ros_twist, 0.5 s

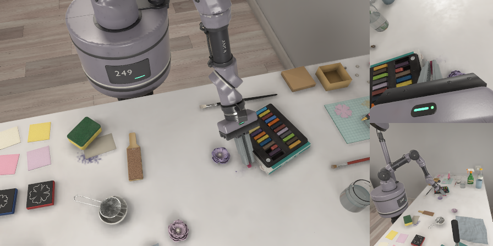R 537 304 24, 61 16 -78, 25 -97 0, 9. Camera 924 24 887, -54 12 -83, 23 97 -1

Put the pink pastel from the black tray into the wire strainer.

twist: {linear: {x: 0.002, y: -0.013, z: 0.055}, angular: {x: 0.00, y: 0.00, z: -0.06}}
gripper: {position: 0.008}
